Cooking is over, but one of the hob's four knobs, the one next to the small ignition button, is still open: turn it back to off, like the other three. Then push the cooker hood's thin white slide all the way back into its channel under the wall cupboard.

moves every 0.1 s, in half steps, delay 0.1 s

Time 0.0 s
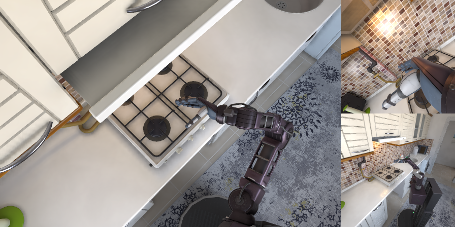C570 R508707324408521466468514594081t513490603i518589604m503590605r489590602l476588586e602746320

R499502498
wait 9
R499504496
Re500498500
R499504498e503496500
R499504498e506494500
Re507490499
Re510488497
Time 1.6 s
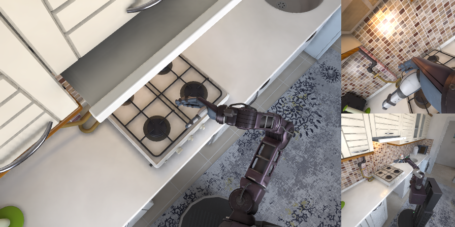C570 R508708324408521466468514594081t513490603i518589604m503590605r489590602l476588586e603745320

Re513484494
Re515480493
R499504498e519476492
Re522472489
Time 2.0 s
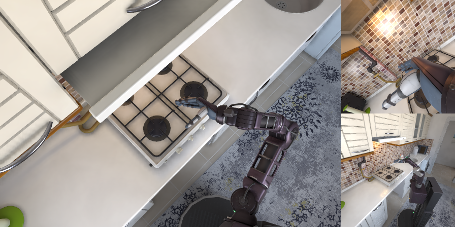C570 R508708324408521466468514594081t513490603i518589604m503590605r489590602l476588586e606742318

Re522468486
Re522468486
Re522464486
Re521462485
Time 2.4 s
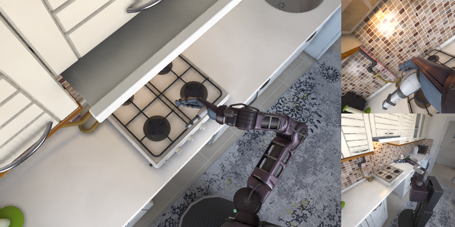C570 R508708324408521466468514594081t513490603i518589604m503590605r489590602l476588586e610737316

Re518466487
Re516466489
Re518460487
Re517458486
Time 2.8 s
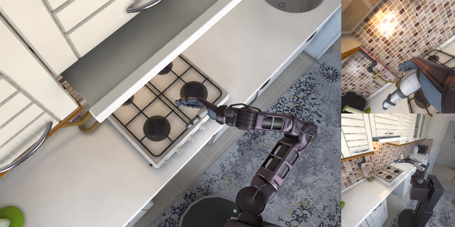C570 R508708324408520466468514594081t513490603i518589604m503590605r489590602l476588586e615730312

Re514462488
Re511466491
Re508468493
Re509466492
